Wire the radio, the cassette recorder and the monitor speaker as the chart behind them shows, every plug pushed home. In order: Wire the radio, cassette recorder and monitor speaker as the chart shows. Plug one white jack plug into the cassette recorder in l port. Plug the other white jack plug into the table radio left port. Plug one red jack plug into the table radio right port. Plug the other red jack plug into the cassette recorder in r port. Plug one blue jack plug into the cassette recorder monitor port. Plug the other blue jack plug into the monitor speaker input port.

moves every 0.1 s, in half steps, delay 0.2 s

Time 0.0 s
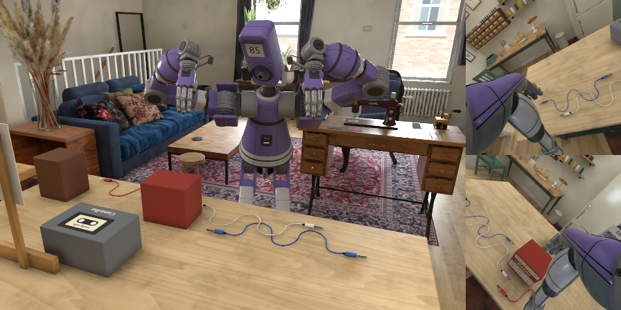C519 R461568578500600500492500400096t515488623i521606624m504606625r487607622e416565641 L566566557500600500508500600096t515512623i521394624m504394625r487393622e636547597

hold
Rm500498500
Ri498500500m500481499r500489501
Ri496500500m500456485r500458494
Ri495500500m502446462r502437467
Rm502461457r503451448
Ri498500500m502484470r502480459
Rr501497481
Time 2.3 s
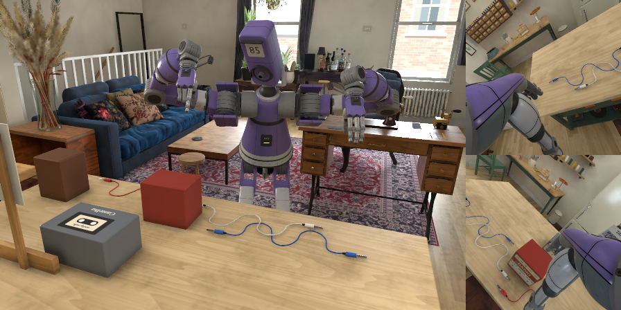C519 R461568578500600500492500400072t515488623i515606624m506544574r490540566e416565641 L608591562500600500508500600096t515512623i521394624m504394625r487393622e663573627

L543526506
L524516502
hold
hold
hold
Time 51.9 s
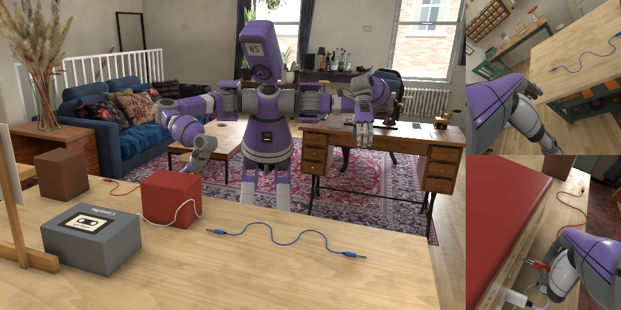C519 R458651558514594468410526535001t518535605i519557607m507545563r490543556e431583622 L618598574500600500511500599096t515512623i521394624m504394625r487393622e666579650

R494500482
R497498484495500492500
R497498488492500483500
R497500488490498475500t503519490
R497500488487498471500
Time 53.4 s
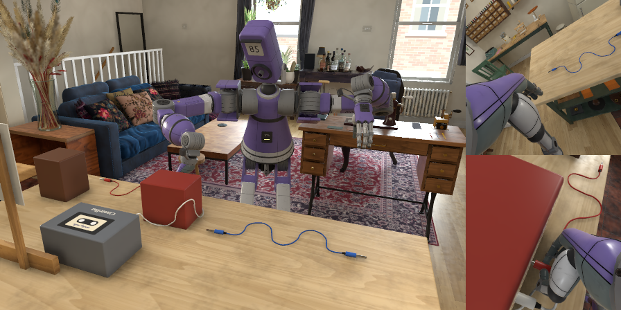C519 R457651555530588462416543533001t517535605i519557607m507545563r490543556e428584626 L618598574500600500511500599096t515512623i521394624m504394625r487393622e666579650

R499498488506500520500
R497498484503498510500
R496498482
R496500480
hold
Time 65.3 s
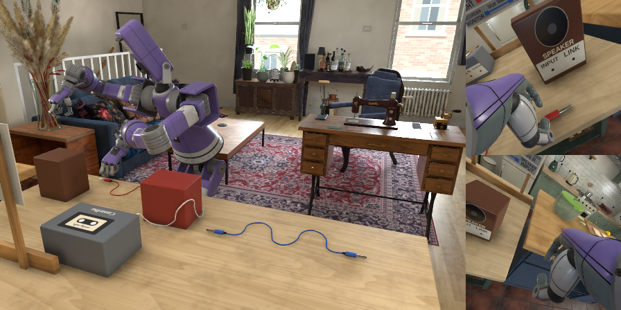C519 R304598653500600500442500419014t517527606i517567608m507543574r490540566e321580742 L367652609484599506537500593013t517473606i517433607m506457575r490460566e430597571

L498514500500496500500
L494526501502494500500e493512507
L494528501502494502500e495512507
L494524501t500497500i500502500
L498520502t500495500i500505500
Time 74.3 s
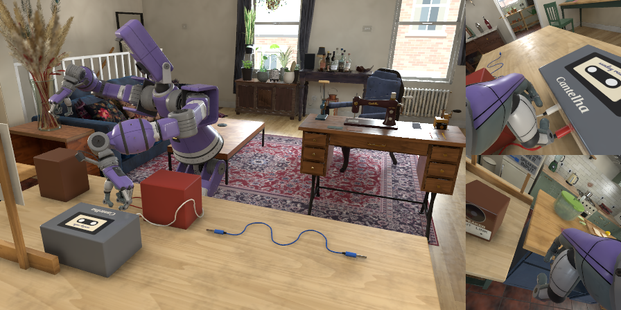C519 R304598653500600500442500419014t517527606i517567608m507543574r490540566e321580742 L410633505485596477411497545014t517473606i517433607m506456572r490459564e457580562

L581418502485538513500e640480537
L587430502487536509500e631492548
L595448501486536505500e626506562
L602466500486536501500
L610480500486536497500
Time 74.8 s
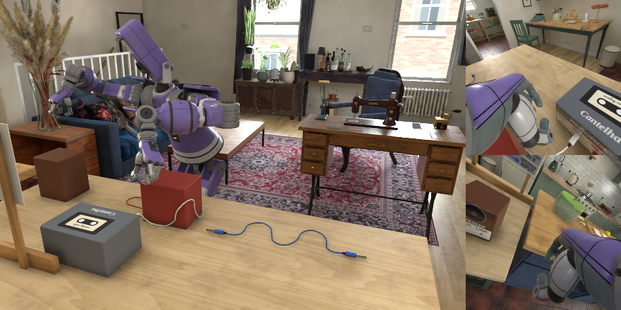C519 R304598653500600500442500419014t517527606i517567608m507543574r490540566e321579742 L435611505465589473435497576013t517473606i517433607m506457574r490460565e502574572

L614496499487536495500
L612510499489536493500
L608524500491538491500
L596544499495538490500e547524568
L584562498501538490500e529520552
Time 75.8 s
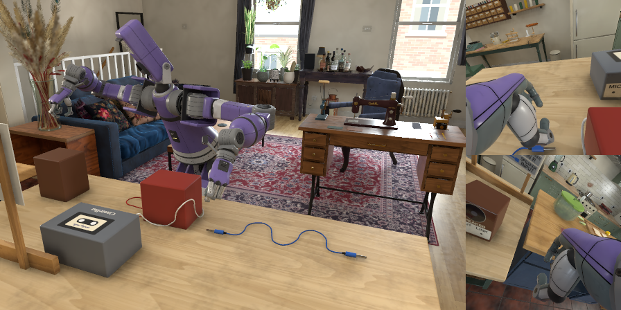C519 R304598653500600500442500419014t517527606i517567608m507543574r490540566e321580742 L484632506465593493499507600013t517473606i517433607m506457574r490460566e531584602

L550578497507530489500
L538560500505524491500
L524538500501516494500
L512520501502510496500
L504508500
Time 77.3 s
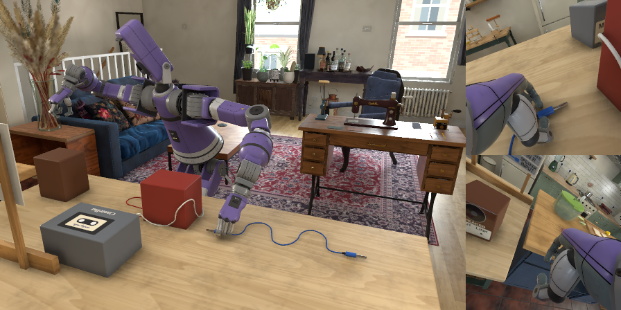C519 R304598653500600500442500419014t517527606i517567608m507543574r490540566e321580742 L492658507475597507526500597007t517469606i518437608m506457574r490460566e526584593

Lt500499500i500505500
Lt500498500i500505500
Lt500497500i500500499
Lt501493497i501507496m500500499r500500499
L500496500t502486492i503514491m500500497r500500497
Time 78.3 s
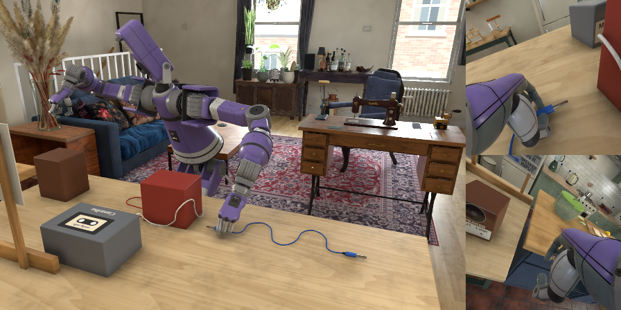C519 R304598653500600500442500419014t517527606i517567608m507543574r490540566e321580742 L492655507475597507526500597000t518464605i519442608m506457570r490460561e526584594

L500478500
Lm500500497r500499497
L500498500
hold
L498496498500498500500m500499498r500499499
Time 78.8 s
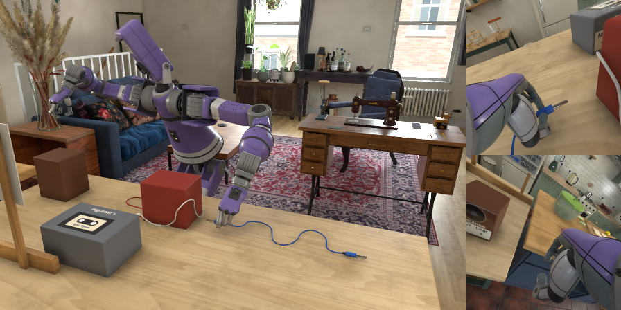C519 R304598653500600500442500419014t517527606i517567608m507543574r490540566e321580742 L492651507475597507526500597000t518464606i519443608m506457565r490459557e527583596

L489484487498490502500
L477468472496482504500
L468448455495472507500i504520485m500499499r500499499
L459434444495464507500
L452426438495460507500
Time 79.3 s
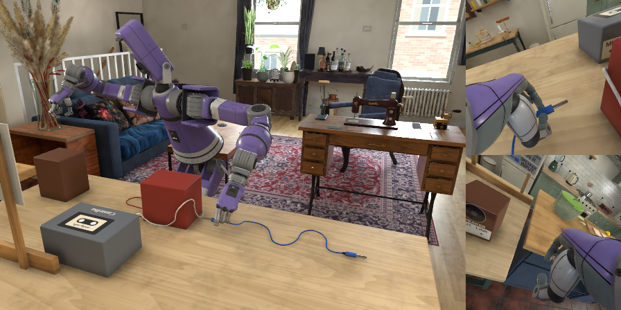C519 R304598653500600500442500419014t517527606i517567608m507543574r490540566e321580742 L489646503473596502516502599000t518464606i519443608m506456563r490458556e527583595

L450424436493458507500
L442428443493456509500
L435436454495456509500
L423452475497460506500e458482458
L415468496501464506500e458480462
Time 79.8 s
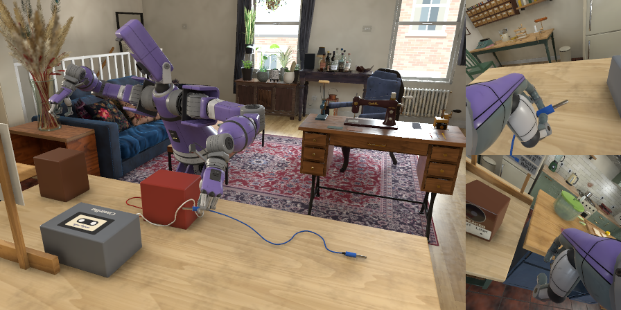C519 R304598653500600500442500419014t517527606i517567608m507543574r490540566e321580742 L473625485468593485475507596001t518464606i519443608m506455563r490457555e517580584

L401482515503464506500e454482460
L392494530504466504500e448484459
L387498537505468506500e436482458
L391500538507468505500e426482459
L385502541507468505500e413482456
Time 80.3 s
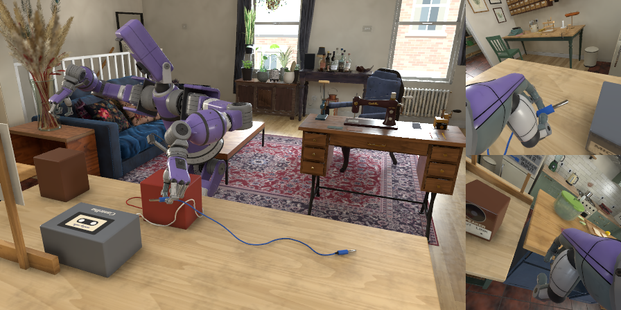C519 R304598653500600500442500419014t517527606i517567608m507543574r490540566e321580742 L447620489469592476446503584001t518464606i519443608m506455563r490457555e504575574

L387502541507468505500e404484459
L390500543507468505500e396484466
L396504546506468503500
L412512567508470497500
L430520585509474491500
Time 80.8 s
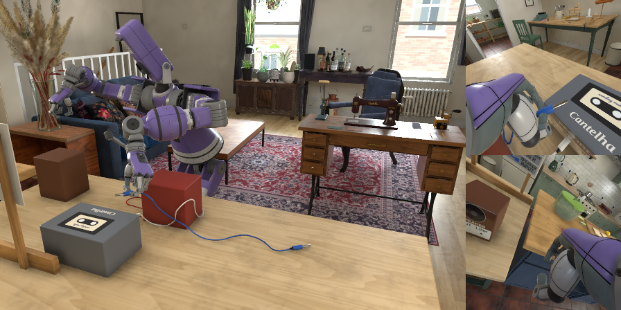C519 R304598653500600500442500419014t517527606i517567608m507543574r490540566e321580742 L418620500473592472423496564001t518464606i519443608m506455563r490457555e478571564

L435522597509474489500e417500494
L437526596509474489500e413504498
L446538583507476491500e420512502
L458554566507482493500
L474576543506488495500
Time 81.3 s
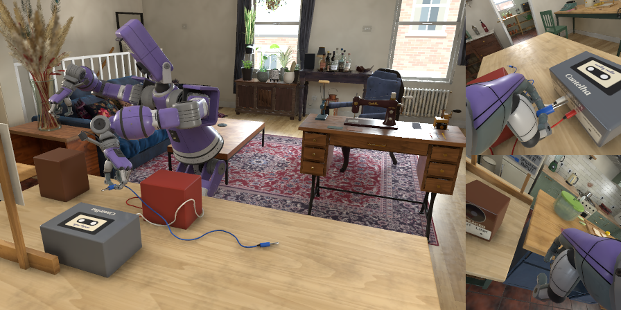C519 R304598653500600500442500419014t517527606i517567608m507543574r490540566e321579742 L401627524487596474410499543001t518464606i519443608m506455563r490457555e456572562

L488590517504494498500
L492586499
L493566485
L490544475
L489524471e480508504
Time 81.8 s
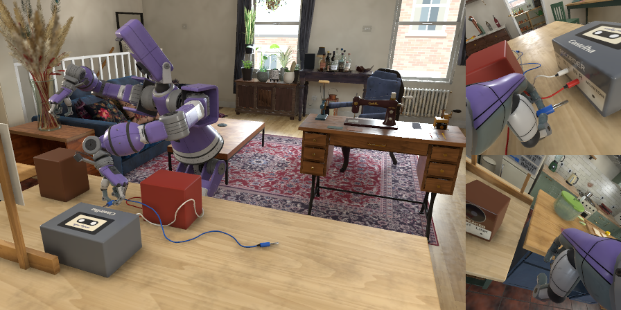C519 R304598653500600500442500419014t517527606i517567608m507543574r490540566e321580742 L397646528491597476407500538001t518464606i519443608m506455563r490457555e448582563

L492510481
hold
hold
hold
L497500486t502481489i504521485
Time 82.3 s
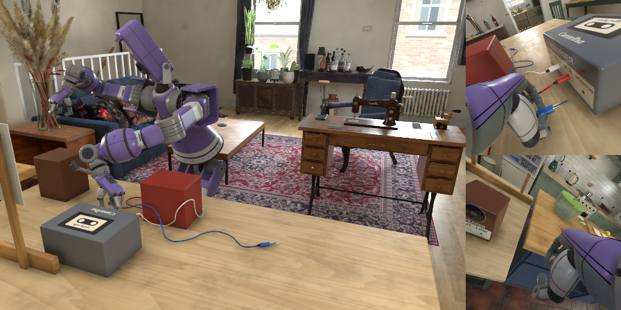C519 R304598653500600500442500419014t517527606i517567608m507543574r490540566e321580742 L395651524490597476408500538001t518464606i519443608m506455563r490457555e445585563

L493502473500502500500
L493502473
L494500480
L495498484
L495500486
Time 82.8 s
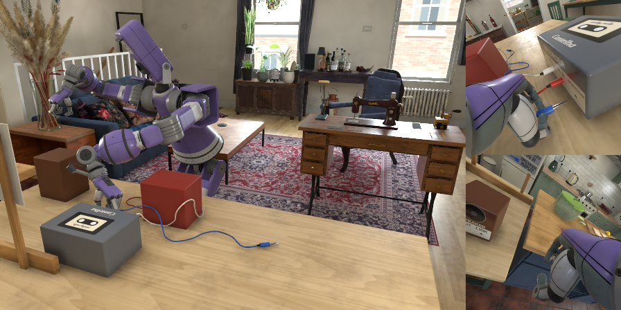C519 R304598653500600500442500419014t517527606i517567608m507543574r490540566e321580742 L394651519490597476408500539001t518465606i519443608m506455563r490457555e442586564

L495500486
L495500486
L495498486
L495500486
hold
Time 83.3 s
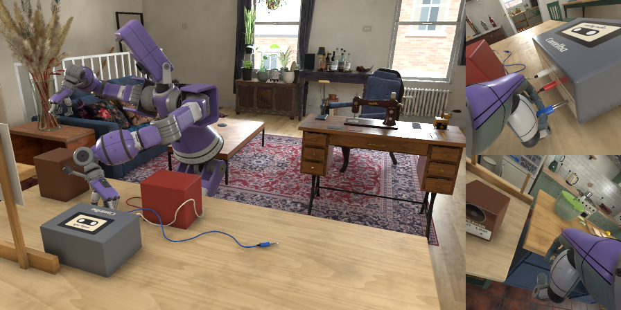C519 R304598653500600500442500419014t517527606i517567608m507543574r490540566e321580742 L392651515490597476408500539001t518465606i519443608m506455563r490457555e440586565

hold
hold
hold
L497498494
L495498488
L493500487
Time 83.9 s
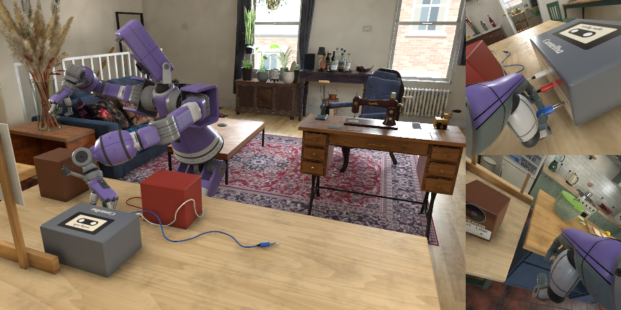C519 R304598653500600500442500419014t517527606i517567608m507543574r490540566e321580742 L392651514490597476408500539001t518465606i519443608m506455563r490457555e439586565

L493500487
L493500485
L493500487
L492500483
L492500479
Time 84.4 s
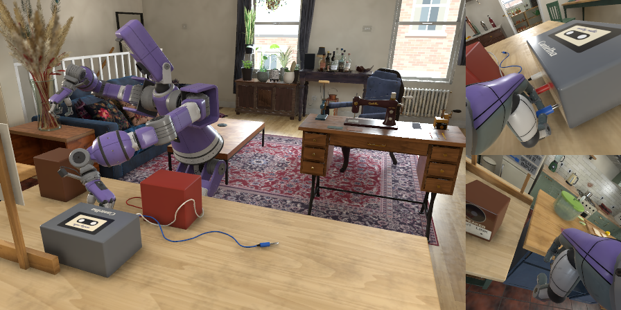C519 R304598653500600500442500419014t517527606i517567608m507543574r490540566e321580742 L391651511490597476408500539001t517464606i518443608m506455563r490457555e436587566

L490500475
L490500477t505481488i505520486
L493500485
hold
hold
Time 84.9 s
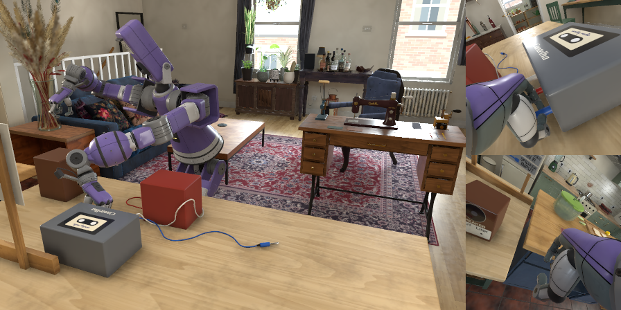C519 R304598653500600500442500419014t517527606i517567608m507543574r490540566e321580742 L389651508491597476408500538001t516464605i518443608m506455563r490457555e432588568

hold
L499500494t502490495i502511494
L502500498t500501500i500501500
L500500500i500499500
Lt500501500i500499500
Lt500502500i500499499
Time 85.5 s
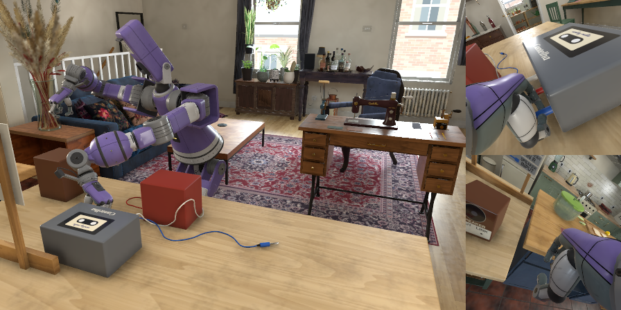C519 R304598653500600500442500419014t517527606i517567608m507543574r490540566e321580742 L389651508490596476408500539002t516466606i518442608m506455563r490457555e433588567

L502498500t500503501i500498499
L502480504t500509501i499491499m500501504r500501504
L507458509500502500500t501508501i499492500m500502507r500501505e517468488
L514448517502510498500t501503500i499495500m500502507r500501505
L524444520504522498500t501499500m500500506r500501505
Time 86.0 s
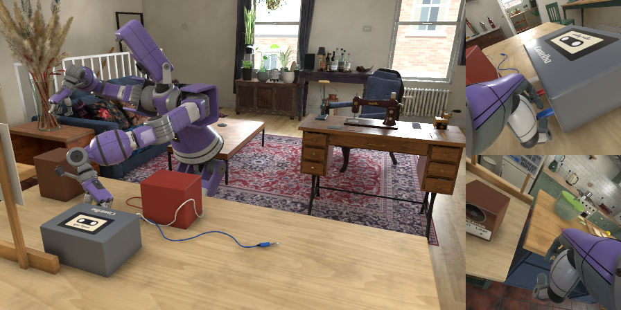C519 R304598653500600500442500419014t517527606i517567608m507543574r490540566e321580742 L390648509490597476408500539012t516472607i518435607m506456565r490458558e434587567

L534440525506536497500i500501500m500500505r500501505
L545432528506548495500r500501504
L549430532505554493500e610446492
L551428533507558493500
L552436535507558493500
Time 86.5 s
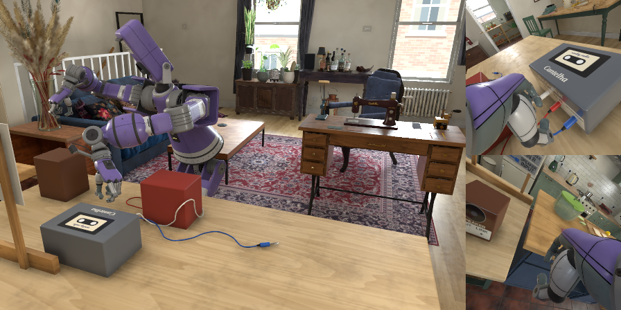C519 R304598653500600500442500419014t517527606i517567608m507543574r490540566e321580742 L399630516486598483428502569013t517473607i517433608m506457574r490460565e459572562

L556442537505556493500
L560450539505554491500
L564454542503556492500
L569462546503556492500
L571466548503556492500
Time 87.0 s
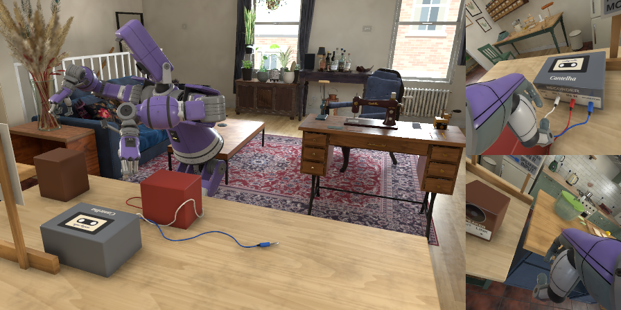C519 R304598653500600500442500419014t517527606i517567608m507543574r490540566e321580742 L415615527488599494472502596013t517473607i517433608m506457574r490460565e489567567

L569468550501556492500
L569468550501556492500
L571468550501556492500
L569468548501556492500
L562468542501552492500
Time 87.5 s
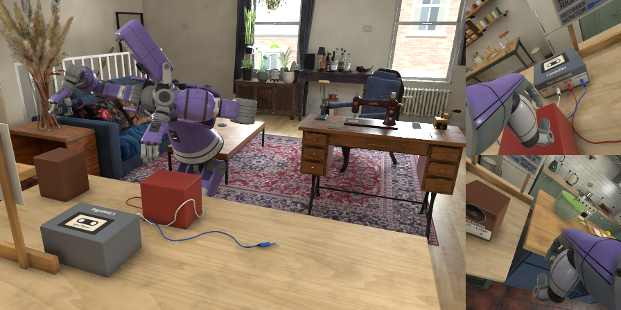C519 R304598653500600500442500419014t517527606i517567608m507543574r490540566e321580742 L432607540493600499519502598013t517473607i517433608m506457574r490460565e511572579

L554466537501546492500
L541472528501534494500
L526480518500522496500
L513490509500512498500
hold
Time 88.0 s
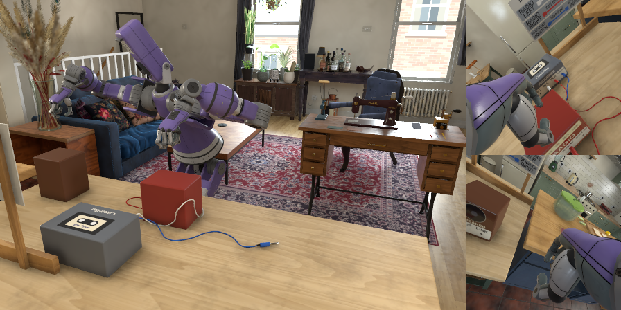C519 R304598653500600500442500419014t517527606i517567608m507543574r490540566e321580742 L447598550500600499557501582013t517473607i517433608m506457574r490460566e526580594

L500500500502500500500
L500500498
hold
hold
B500502501
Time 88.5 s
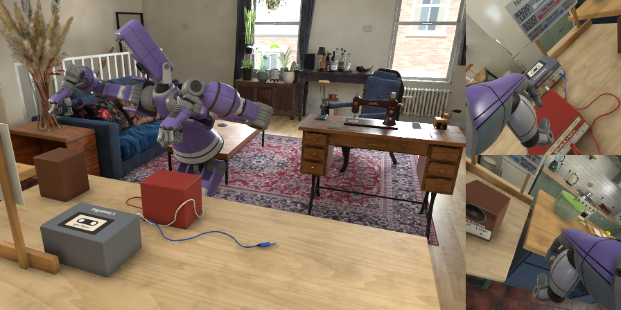C519 R304598653500600500442500419014t517527606i517567608m507543574r490540566e321580742 L447598550500600500559500581013t517473607i517433608m506457574r490460566e526580594

B499505504
B498509507
B497512510
B497515512
L500500500 B496519514
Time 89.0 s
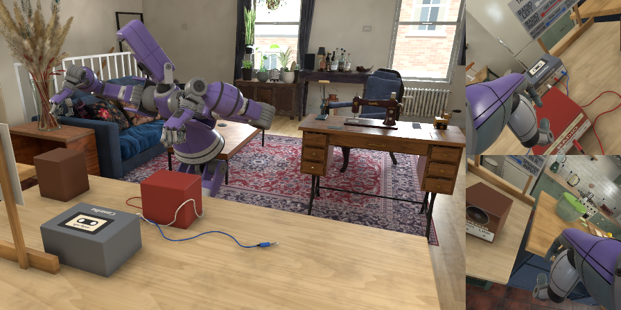C519 R308598649500600500443500418014t517527606i517567608m507543574r490540566e323580738 L453598549500600500557500582013t517473607i517433608m506457574r490460566e531580594

B495522517
B494524519
B494527522
B494530524
B493532525
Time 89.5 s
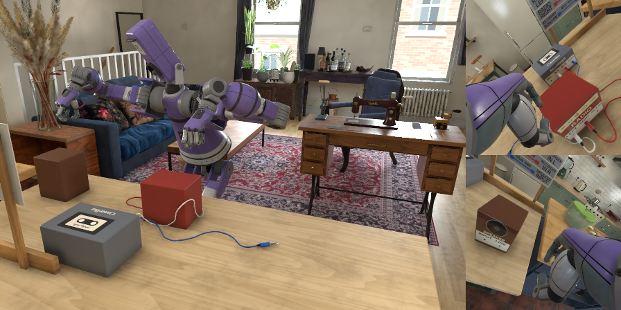C519 R322598636500600500449500414014t517527606i517567608m507543574r490540566e331580726 L473598546500600500552500586013t517473607i517433608m506457574r490460566e548580596

B492533526
B492535528
B492537529
B491538530
B491539531
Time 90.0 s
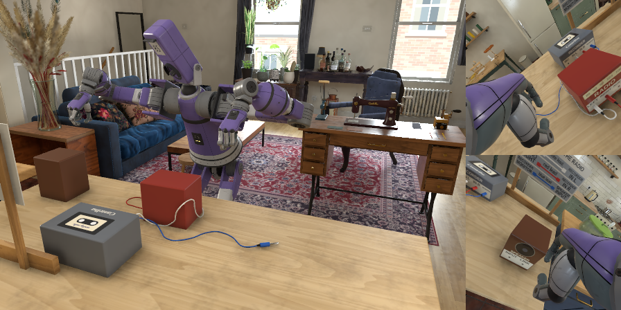C519 R342598620500600500457500410014t517527606i517567608m507543574r490540566e341580712 L500598544500600500544500590013t517473607i517433608m506457574r490460566e568580600

B491539531
B491540532
B491539531
B491538530
B491538531
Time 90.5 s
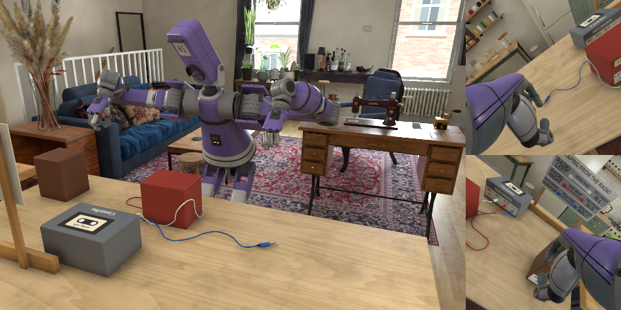C519 R373598600500600500468500405014t517527606i517567608m507543574r490540566e362580690 L540598545500600500532500595013t517473607i517433608m506457574r490460566e602580610

B491537530
B492535527
B492534526
B493532526
B493530524
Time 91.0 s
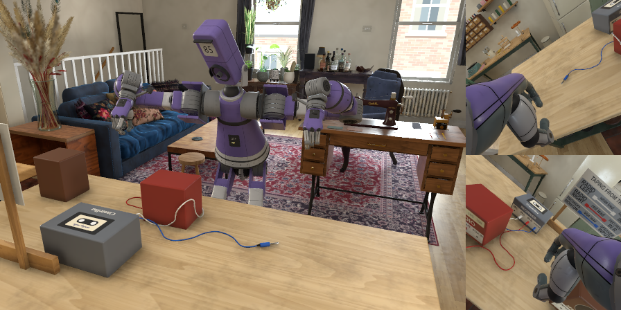C519 R401598587500600500479500402014t517527606i517567608m507543574r490540566e380580675 L572598550500600500522500598013t517473607i517433608m506457574r490460566e627580622

B494527521
B495524519
B496521517
B496518515
B496515512
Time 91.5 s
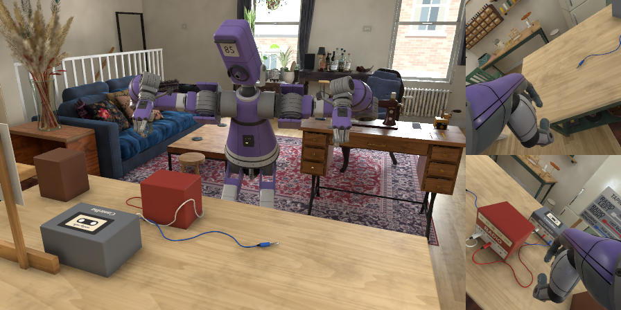C519 R422598579500600500487500401014t517527606i517567608m507543574r490540566e394580665 L596598556500600500514500599013t517473607i517433608m506457574r490460566e645580631

B497512509
B498508506
B499504503
hold
hold
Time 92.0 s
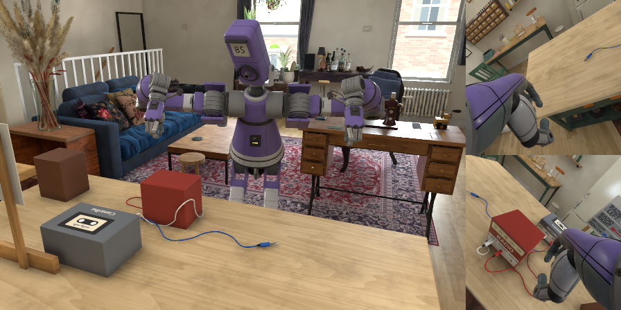C519 R430598577500600500490500401014t517527606i517567608m507543574r490540566e400580662 L605598559500600500511500599013t517473607i517433608m506457574r490460566e652580636

hold
hold
R517510484500498498500
R533520469
R549528449500496496500
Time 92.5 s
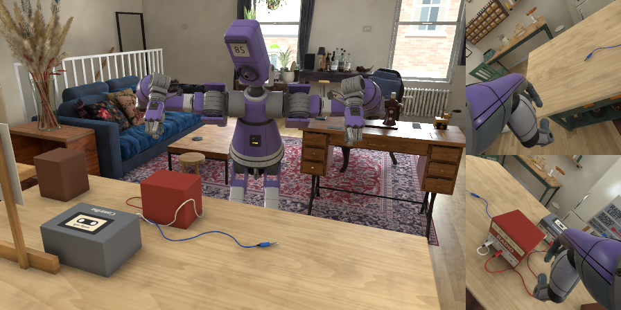C519 R431599576500600500490500400014t517527606i517567608m507543574r490540566e400579661 L605598559500600500511500599013t517473607i517433608m506457574r490460566e652580636

R562528436497494494500
R574528429497494490500
R577524424495494488500
R579522422493492489500
R579522422493492489500e520480418
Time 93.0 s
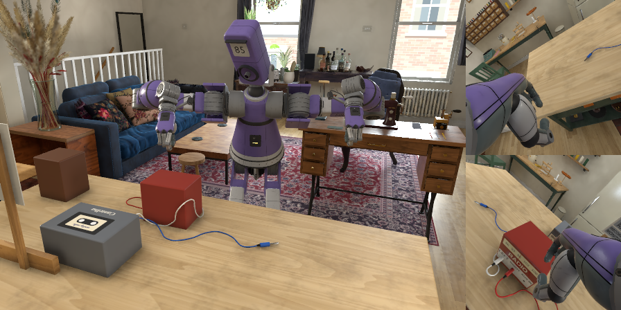C519 R449606559507600499495499400014t517527606i517567608m507543574r490540566e401574642 L605598559500600500511500599013t517473607i517433608m506457574r490460566e652580636

R579522422495494488500e524486415
R579520420493494489500e532494413
R579522420493494487500e536500416
R577522420493494487500
R577520422493492489500
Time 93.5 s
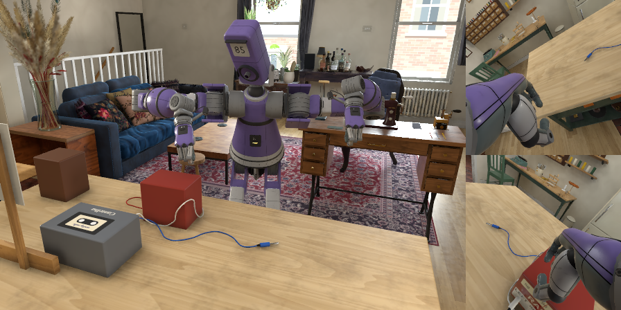C519 R468611540516599495501495400014t517527606i517567608m507543574r490540566e407571623 L605598559500600500511500599013t517473607i517433608m506457574r490460566e652580636

R579522420493492489500
R577528422495494490500
R575536425497494492500
R571546427499494494500
R568556429500494496500e574524435
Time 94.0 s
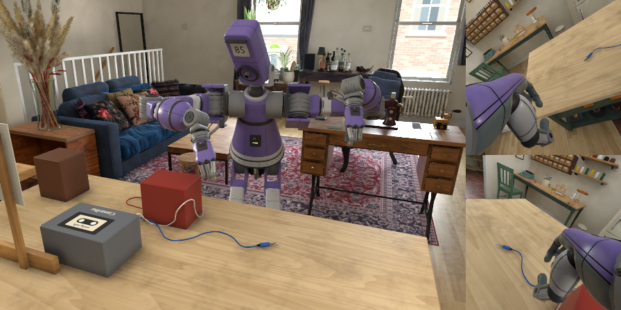C519 R492619517527596494508491401014t517527606i517567608m507543574r490540566e423575598 L605598559500600500511500599013t517473607i517433608m506457574r490460566e652580636

R562566434502494500500
R562574436504494502500
R562578436506494503500
R560576436506494503500
R557570442504494502500
